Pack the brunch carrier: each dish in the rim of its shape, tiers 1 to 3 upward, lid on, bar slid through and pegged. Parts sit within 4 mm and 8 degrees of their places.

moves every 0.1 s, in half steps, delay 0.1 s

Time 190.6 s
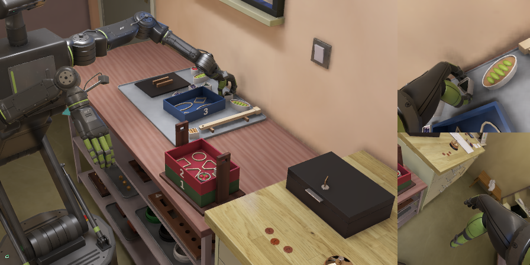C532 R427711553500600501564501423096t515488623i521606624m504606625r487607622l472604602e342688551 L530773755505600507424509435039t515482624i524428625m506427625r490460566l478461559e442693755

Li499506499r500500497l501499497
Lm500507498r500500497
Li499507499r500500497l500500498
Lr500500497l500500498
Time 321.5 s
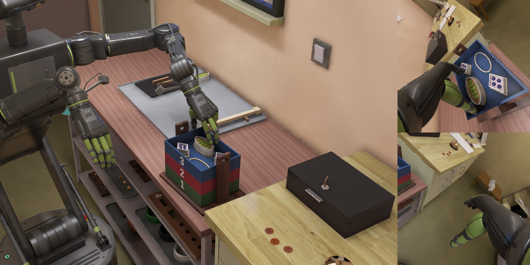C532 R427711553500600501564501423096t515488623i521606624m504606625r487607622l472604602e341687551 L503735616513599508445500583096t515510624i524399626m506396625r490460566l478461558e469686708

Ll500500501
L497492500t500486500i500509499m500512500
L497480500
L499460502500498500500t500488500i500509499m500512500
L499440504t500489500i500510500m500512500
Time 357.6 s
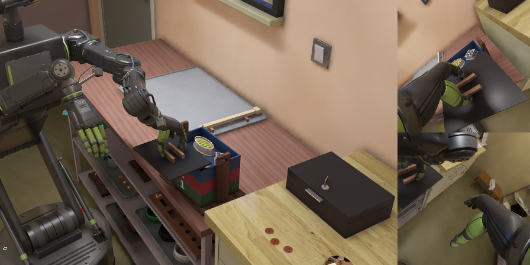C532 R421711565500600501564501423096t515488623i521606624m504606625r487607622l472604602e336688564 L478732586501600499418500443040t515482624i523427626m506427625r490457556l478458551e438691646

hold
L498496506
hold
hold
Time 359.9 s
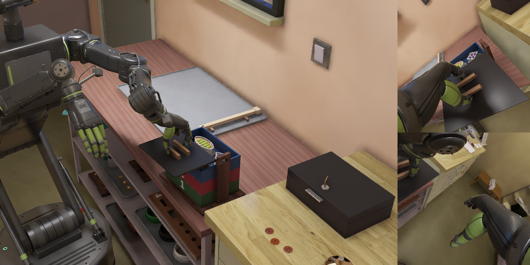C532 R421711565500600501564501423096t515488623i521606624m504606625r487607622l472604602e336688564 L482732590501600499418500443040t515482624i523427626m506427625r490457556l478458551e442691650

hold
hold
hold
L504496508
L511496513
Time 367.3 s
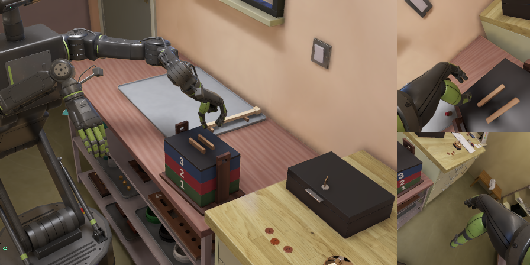C532 R421711566500600501564501423096t515488623i521606624m504606625r487607622l472604602e336688564 L511729623501600498408501461033t515477624i524429626m506429625r490460566l479461560e461690683

L538520597499528502500t500498500i500502500m500501500r500500499l501500500
L535520598498528499500t500493498i500505499m500504499r500500498l500500499
L531520600498528499500t499504501i500498501m500500501r500500501l500500501
L527520602500530500500
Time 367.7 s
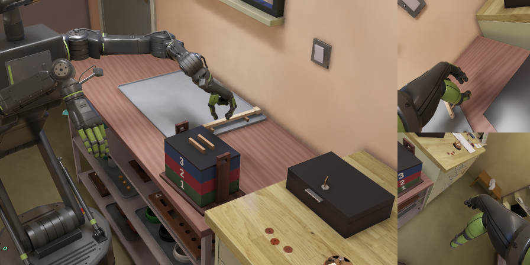C532 R421711566500600501564501423096t515488623i521606624m504606625r487607622l472604602e336688564 L519734645500600497402500482023t515471623i524434625m506432625r490460565l479461559e465695709

L525520602500530500500i500497500
L522520603498530499500m500499500
L516522603498530499500
L512522603498528499500
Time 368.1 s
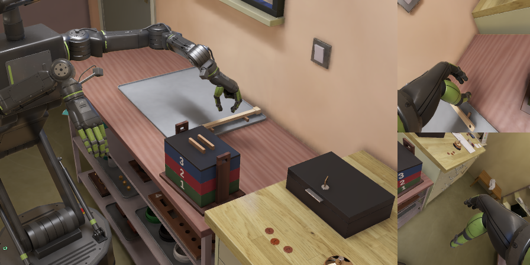C532 R421711566500600501564501423096t515488623i521606624m504606625r487607622l472604602e335688564 L525740668499600497400499505029t515475624i524431625m506431625r490460566l479461559e460696733

L506520604498528499500
L502520606498530499500
L497520606499530502500
L491522605499530502500e455486559
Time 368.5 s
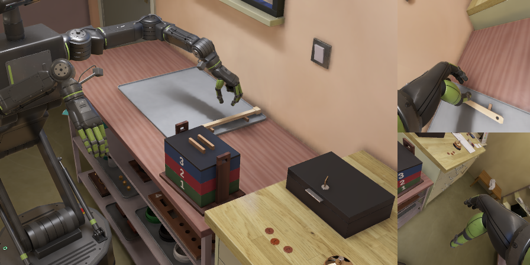C532 R421711566500600501564501423096t515488623i521606624m504606625r487607622l472604602e335688563 L526745691498600496404499527029t515475624i524431625m506431625r490460566l479461559e450694752

L486522604498530499500e454492556
L482520603498530499500
L477520602500528500500
R497498500 L473522602500528500500
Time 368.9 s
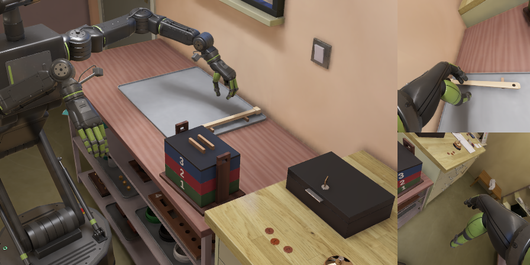C532 R421711566500600501564501423096t515488623i521606624m504606625r487607622l472604602e336688564 L523750714497600496412500548029t515475624i524431625m506431625r490460566l479461559e439691764

L470520602499530502500
L467518600499530502500
L465518599500528500500e472520522
L463518599500528500500
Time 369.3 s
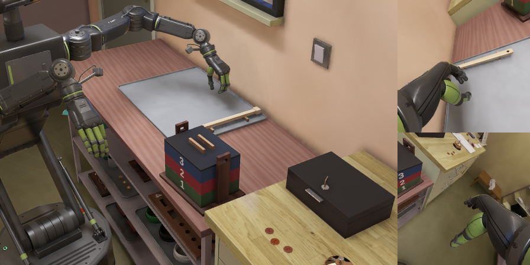C532 R421711566500600501564501423096t515488623i521606624m504606625r487607622l472604602e336688564 L517755737495600496424499565030t515475624i524431625m506431625r490460566l479461559e431691770

L460518599500528500500
L458520598500528500500
L460518592500526500500
L464514580500524500500
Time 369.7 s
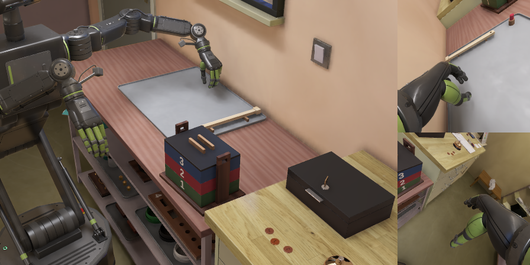C532 R421711566500600501564501423096t515488623i521606624m504606625r487607622l472604602e336688564 L508760759494600496439499579030t515475624i524431625m506431625r490460566l479461559e427696774

L471510560500518500500
L481506540502512501500
L489502522502508501500
L494500508
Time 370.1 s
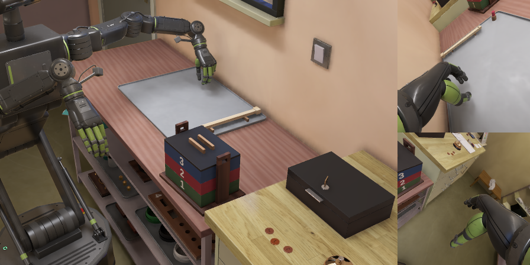C532 R421711566500600501564501423096t515488623i521606624m504606625r487607622l472604602e336688564 L503763771493600497449499586030t515475624i524431625m506431625r490460566l479461559e428699773

hold
hold
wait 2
L500496497
hold
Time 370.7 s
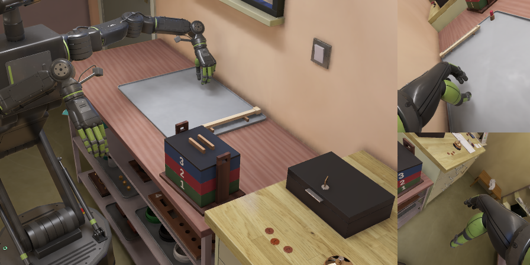C532 R421711566500600501564501423096t515488623i521606624m504606625r487607622l472604602e336688564 L502763772493600497450499586030t515475624i524431625m506431625r490460566l479461559e428699772

hold
L497498498
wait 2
B502500500
B510499500
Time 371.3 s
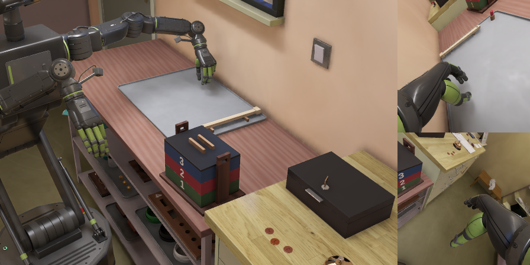C532 R421711566500600501564501423096t515488623i521606624m504606625r487607622l472604602e336688564 L503763772493600497450499586030t515475624i524431625m506431625r490460566l479461559e428699772

B520497500
B531495500
B540493499
B548492499
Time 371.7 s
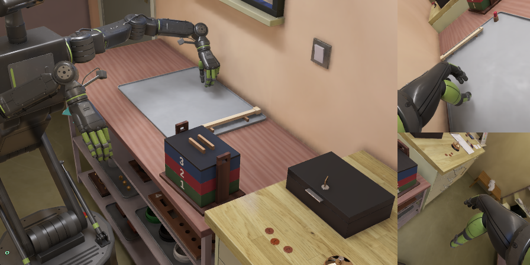C532 R426711558500600500564500423096t515488623i521606624m504606625r487607622l472604602e340688557 L508763763493600497449499586030t515475624i524431625m506431625r490460566l479461559e433699765

B554492500
B557492500
B559491499
B559491499
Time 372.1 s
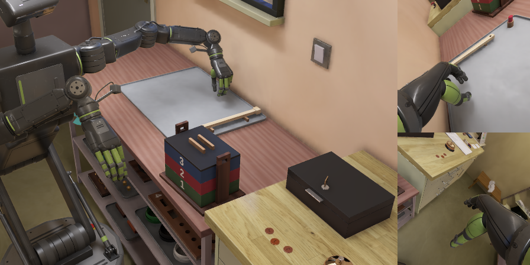C532 R439711536500600501564501423096t515488623i521606624m504606625r487607622l472604602e352688537 L521763742493600497450499586030t515475624i524431625m506431625r490460566l479461559e445699745

B557491500
B553491500
B548492499
B541494499
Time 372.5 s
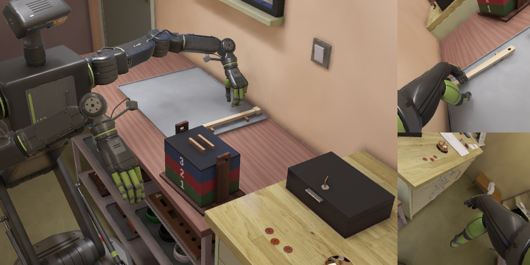C532 R452712514500600501564501423096t515488623i521606624m504606625r487607622l472604602e365688515 L534763719493600497450499586030t515475624i524431625m506431625r490460566l479461559e458699723

B532495500
B522497500
B511499500
hold
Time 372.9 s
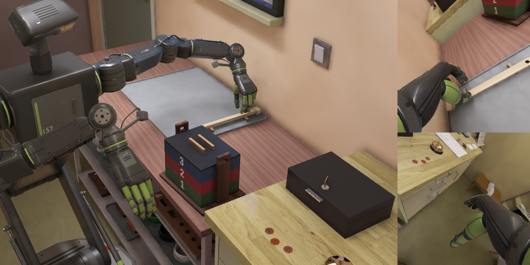C532 R459712503500600501564501423096t515488623i521606624m504606625r487607622l472604602e372688502 L541763708493600497450498587030t515475624i524431625m506431625r490460566l479461559e466699710

hold
hold
hold
hold
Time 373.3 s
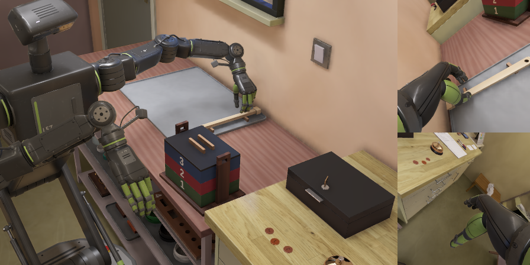C532 R458711504500600500564500423096t515488623i521606624m504606625r487607622l472604602e373688501 L541763709493600497450499586030t515475624i524431625m506431625r490460566l479461559e467699710

hold
hold
hold
hold
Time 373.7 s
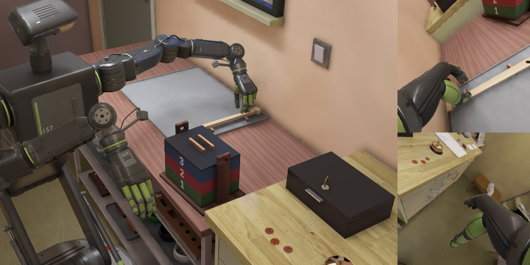C532 R459711503500600501564501423096t515488623i521606624m504606625r487607622l472604602e373688501 L541763709493600497450499587030t515475624i524431625m506431625r490460566l479461559e467699710

hold
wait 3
L495504504
L492512507500498500500
L490522507
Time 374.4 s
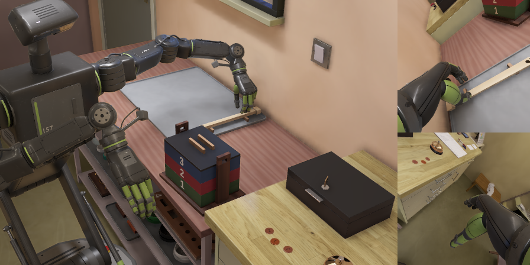C532 R459711503500600501564501423096t515488623i521606624m504606625r487607622l472604602e373688501 L541764709493600497450499587030t515475624i524431625m506431625r490460566l479461559e467699710

L490530507501498498500
L494530505
L496524502
L497516498e504522495
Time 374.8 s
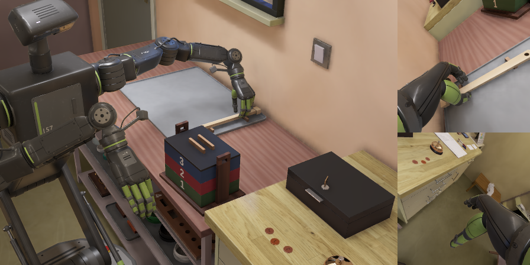C532 R459711503500600501564501423096t515488623i521606624m504606625r487607622l472604602e373688501 L539770711493600498449499586030t515475624i524431625m506431625r490460566l479461559e466702709

L497508498
L497502500
hold
hold
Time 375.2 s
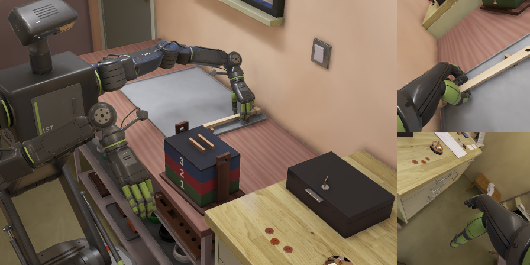C532 R459711503500600501564501423096t515488623i521606624m504606625r487607622l472604602e373688501 L539773711493600498449499586030t515475624i524431625m506431625r490460566l479461559e467704709

L497496498
hold
Lt501492500i498503500m498504500
Lt501493500
Lt501493500i498503500
Lt501494500i499503500m499504500
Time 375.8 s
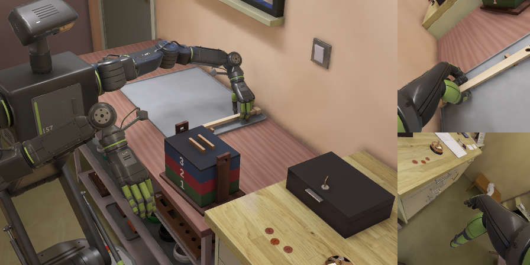C532 R459711503500600501564501423096t515488623i521606624m504606625r487607622l472604602e373688501 L539773711493600498449499586022t515470624i522433625m505433625r490460566l479461559e467704709

Li499503500
Li500503500m500503500
Lt500495499i500503500m500505499
Lt500492498i500503500m500505499
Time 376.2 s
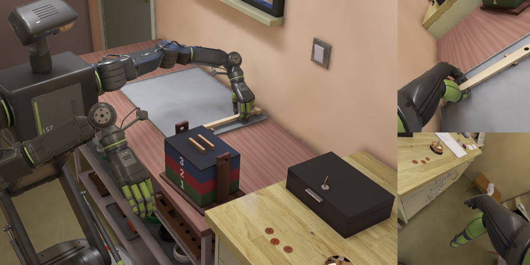C532 R459711503500600501564501423096t515488623i521606624m504606625r487607622l472604602e373688501 L539773711493600498449499586016t516467625i521435625m504436626r490460566l479461559e467704709

Lt500490497i500503500m500506498
Li500503500
Lt499489497i500504500m501506498
Lt499488496m501507497
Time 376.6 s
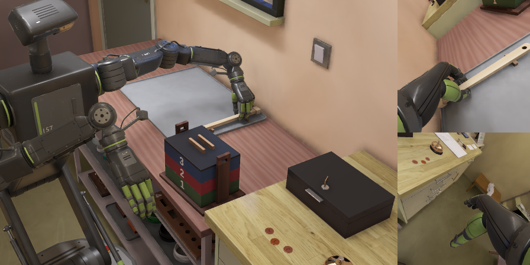C532 R459711503500600501564501423096t515488623i521606624m504606625r487607622l472604602e373688501 L539773711493600498449499586014t516466625i521436626m504437626r490460566l479461559e467704709

hold
hold
L498490499
L498480499
